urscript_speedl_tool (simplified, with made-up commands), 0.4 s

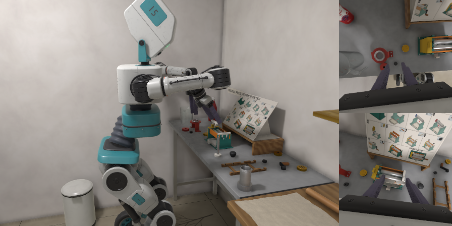R 255 376 1338, 52 83 18, 34 -1 -94, 74. L 159 392 1582, 8 100 -2, 33 -4 -94, 43. Base. Camera 536, 0 24 97, 100 1 0

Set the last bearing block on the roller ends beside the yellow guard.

right: speedl(in_tool([0.099, -0.083, 0.017, 0.59, 0.00, -0.87]), a=5)
right: rq_move(127)
left: speedl(in_tool([-0.050, -0.001, 0.113, 0.11, -0.14, -0.17]), a=5)
left: rq_move(169)
set_base([0.000, 0.000, 0.000])
